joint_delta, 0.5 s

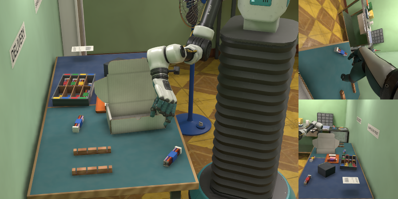R joints 30 6 82 26 -74 -70, 609 -239 114, 36 -25 -90, 49 87 -5, 38, tips 15 11 124, 15 83 126, 6 44 74, -10 40 66, -22 39 60. Torso joints 420. Base. Camera 1870 244 881, -82 -34 -46, -38 93 -1

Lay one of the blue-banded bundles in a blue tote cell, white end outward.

R553465316651551204499t500500500i500500500m500500500r500500500l500500500 B500500500
